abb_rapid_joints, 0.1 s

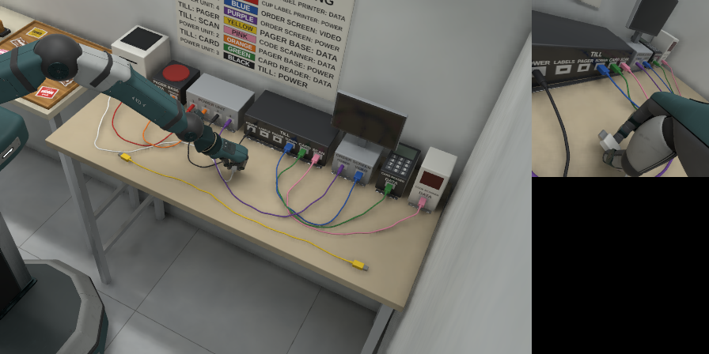R joints -41 61 77 3 22, 581 481 888, -9 22 -97, 92 39 0, 4, tips 16 33 124, 16 60 126, 7 45 63. Torso joints 711. Base. Camera 1093 -472 2039, -27 62 -74, 89 46 6
MoveAbsJ [-40.5,61.4,76.7,2.6,22.4], vmax, fine, tool0;
g_MoveTo 4.4;
Set_thumb [16.0,33.1,124.2];
Set_index [15.8,60.1,125.8];
Set_middle [6.7,44.9,62.9];
Set_torso [711.5];
Set_base [0.0,0.0,0.0];

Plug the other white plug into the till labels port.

MoveAbsJ [-40.6,62.2,76.1,2.3,22.5], vmax, fine, tool0;
g_MoveTo 0.0;
Set_thumb [18.1,45.1,121.2];
Set_index [16.8,49.2,122.8];
Set_middle [6.7,44.8,62.8];
Set_base [-0.1,0.0,0.0];
